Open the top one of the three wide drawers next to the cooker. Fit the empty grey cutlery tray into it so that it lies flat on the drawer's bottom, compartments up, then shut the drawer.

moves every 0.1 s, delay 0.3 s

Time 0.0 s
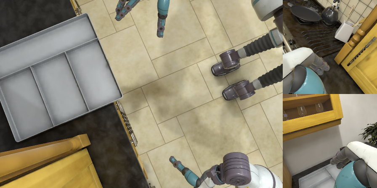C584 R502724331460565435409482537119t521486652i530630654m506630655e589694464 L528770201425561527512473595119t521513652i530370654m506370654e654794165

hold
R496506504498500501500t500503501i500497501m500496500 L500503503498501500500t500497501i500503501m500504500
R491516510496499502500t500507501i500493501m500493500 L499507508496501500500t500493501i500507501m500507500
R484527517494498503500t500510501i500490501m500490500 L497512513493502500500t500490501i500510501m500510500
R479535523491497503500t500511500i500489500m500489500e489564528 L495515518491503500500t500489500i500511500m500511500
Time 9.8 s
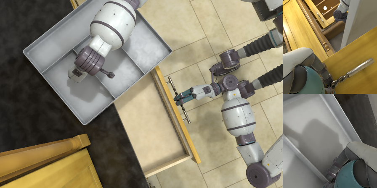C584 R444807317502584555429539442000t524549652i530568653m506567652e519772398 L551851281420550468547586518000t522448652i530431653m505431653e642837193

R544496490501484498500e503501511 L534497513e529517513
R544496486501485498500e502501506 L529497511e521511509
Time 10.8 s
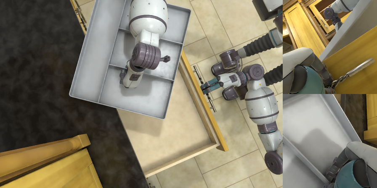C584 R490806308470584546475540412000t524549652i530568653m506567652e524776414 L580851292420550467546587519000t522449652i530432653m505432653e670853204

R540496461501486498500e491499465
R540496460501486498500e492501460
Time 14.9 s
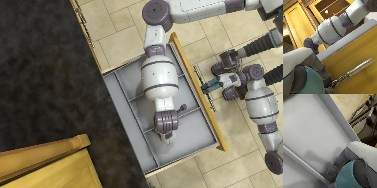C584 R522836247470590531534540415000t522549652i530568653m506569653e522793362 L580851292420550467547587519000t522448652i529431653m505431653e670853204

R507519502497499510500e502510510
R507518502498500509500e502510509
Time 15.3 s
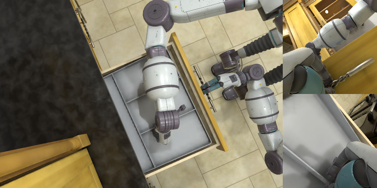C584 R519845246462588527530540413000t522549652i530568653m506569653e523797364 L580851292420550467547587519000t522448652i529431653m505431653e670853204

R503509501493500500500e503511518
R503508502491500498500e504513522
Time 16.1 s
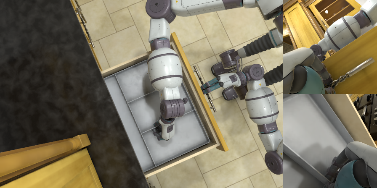C584 R521857247455589510526524407000t522550651i531567653m506569653e526807376 L580851292420550467547587518000t522448652i529431653m505431653e670854204

hold
R502498500
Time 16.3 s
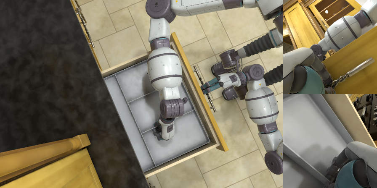C584 R521857247455589510526524407000t522550651i531567653m506569653e526807376 L580851292420550467547587519000t522448652i529431653m505431653e670854204

R502497500501500501500
hold
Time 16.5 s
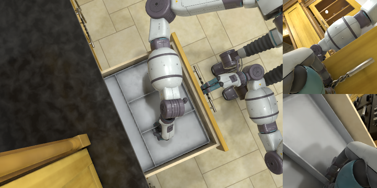C584 R520857247454588510526525407000t522550651i531567653m506569653e526807376 L580851292420550467547587519000t522448652i529431653m505431653e670854204

hold
hold
Rt498528486i498484493m500498499
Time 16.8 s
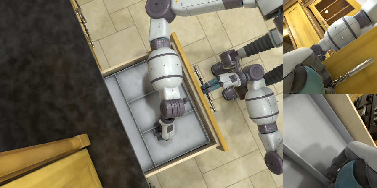C584 R521857247454588511526525407000t522550651i531568653m506569653e526807376 L580851292420550467547587519000t522448652i529431653m505431653e670854204

R501499500500500500500t499514494i499492497m500499499
Rt500499500i501500500m500499500
R502499501500500500500i501501500m500501500
R502499500
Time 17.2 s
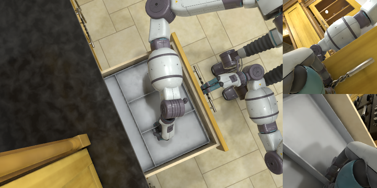C584 R521857247454588511526525407000t522550651i531568653m506569653e526807376 L580851292420550467547587519000t522448652i529431653m505431653e670854204

Rt500500499i500501500m500502500
Ri500502500m500502500
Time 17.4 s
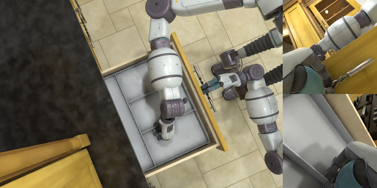C584 R520857246454588510526524407001t523548652i531568653m506570653e526807376 L580851292420550467547587519000t522448652i529431653m505431653e670854204

Rt500495500i500507501m500505501
Rt499493501i499510502m500505501
Rt499492502i499512502m500505501
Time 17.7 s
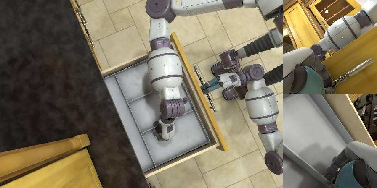C584 R521857246454588510526524407003t523546652i532568653m506571653e526807376 L580851292420550467547587519000t522448652i529431653m505431653e670854204

Rt499495501i499512502
R501497500500499499500i498512502
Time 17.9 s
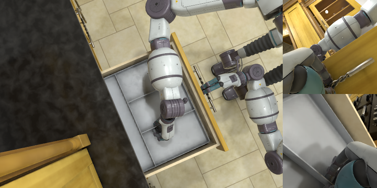C584 R521857246454588510526524407007t523544651i531570653m506574654e526807376 L580851292420550467547587519000t522448652i529431653m505431653e670854204

R501492501i498511502
R501482501500500499500
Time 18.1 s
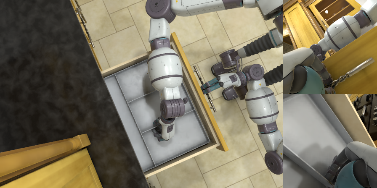C584 R521856246454588510526524407016t522539653i530575653m506577654e526807376 L580851292420550467547587519000t522448652i529431653m505431653e670854204

R502471500t500498500i501500500m500502500
R501463501t500494501i501499500m500506500
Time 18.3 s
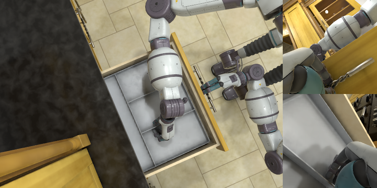C584 R521856247455589510527524407021t522538653i529582655m506577654e526807376 L580851292420550467547587519000t522448652i529431653m505431653e670854204

R500461505t500491501i501502500m500509500
R497459508i500502499e492477504
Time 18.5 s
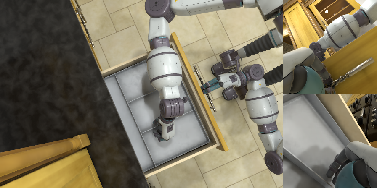C584 R521851247456589510527524407023t522538653i528586655m506577654e526805376 L580851292420550467547587519000t522448652i529431653m505431653e670854204

R496456511
R496455512
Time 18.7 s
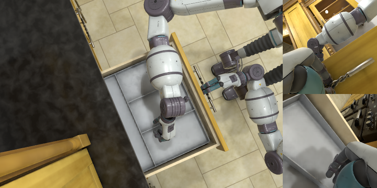C584 R521843247456589510527524407027t522535653i529585655m506581654e524802376 L580851292420550467547587519000t522448652i529431653m505431653e670854204

R496456513
R496455513
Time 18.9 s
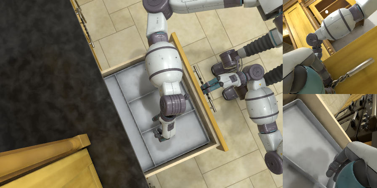C584 R520834249455589510527524407036t521530654i530587655m506586654e523798377 L580851292420550467547587519000t522448652i529431653m505431653e670854204

R496455513
R496461511e495478504
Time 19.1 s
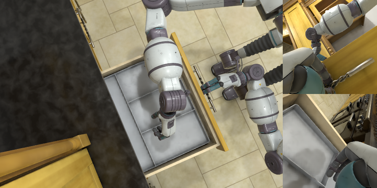C584 R519825252455589509527524407037t521529654i529587654m506587655e521793379 L580851292420550467547587518000t522448652i529431653m505431653e670854204

R497469508e496481503
R499480505e497487503
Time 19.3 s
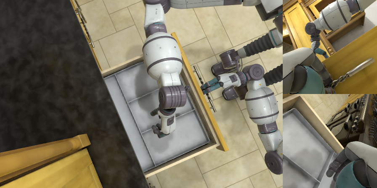C584 R517815255455589509527524407037t521529654i529587654m506587655e520788381 L580851292420550467547587518000t522448652i529431653m505431653e670854204

Re499494501
hold
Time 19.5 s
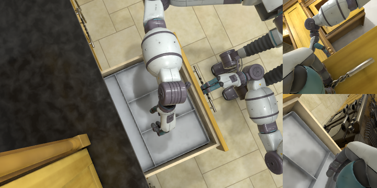C584 R516807257456589510527524407037t521529654i529587654m506587655e519783382 L580851292420550467547587518000t522448652i529431653m505431653e670854204

hold
hold
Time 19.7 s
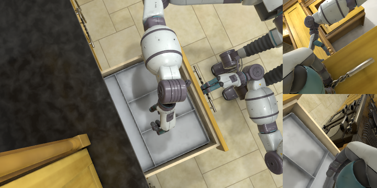C584 R516804258456589509527524407037t521529654i529587654m506587655e518780383 L580851292420550467547587519000t522448652i529431653m505431653e670854204

hold
L500497499
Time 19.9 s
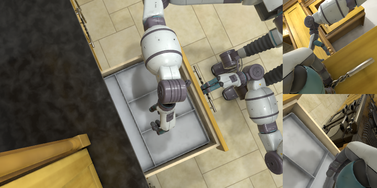C584 R516804258456589510527524407037t521529654i529587654m506587655e518780383 L580851292420550467547587519000t522448652i529431653m505431653e670854204

L494497496
L485497492
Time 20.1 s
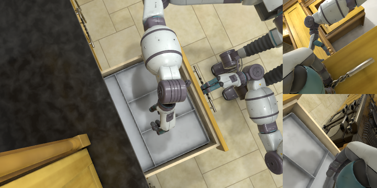C584 R516804258456589510527524407037t521529654i529587654m506587655e518780383 L580851292420550467547587519000t522448652i529431653m505431653e670854204

R500499500 L476497489e487494492
L467496485i500515493e481491490
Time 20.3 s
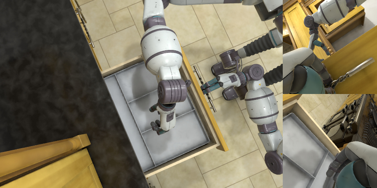C584 R516804258456589510527524407037t521529654i529587654m506587655e518780383 L579851292420550467547587519000t522448652i529432653m506432652e670853204

L461496483e480489489
L457496481e479488489
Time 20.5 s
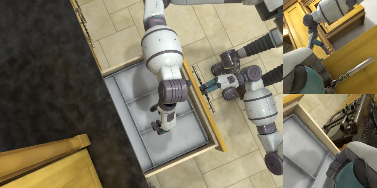C584 R517804258455589510527524407037t521529654i529587654m506587655e518780382 L576851290420550467546587518000t522448652i528435652m506436650e669853203

L454496479e478487489
L451496478i502515494e478487490
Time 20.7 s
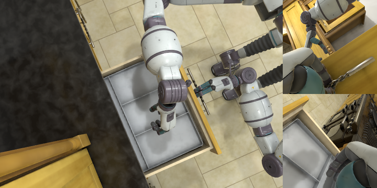C584 R516804258456589510527524407037t521529654i529587654m506587655e518780382 L568852288420550467546587518000t522448652i528435652m506437650e666851202

L449496477e477487491
L449496477e477487492
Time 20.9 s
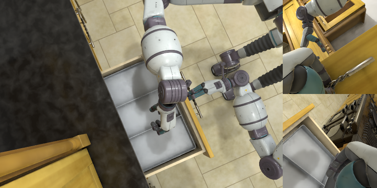C584 R516803258456589510527524407037t521529654i529587654m506587655e518780382 L562852285420550467546587518000t521448652i527435652m506437650e661849200

L449496478i501516493e477487493
L449496478t505470486m501502499e477487495
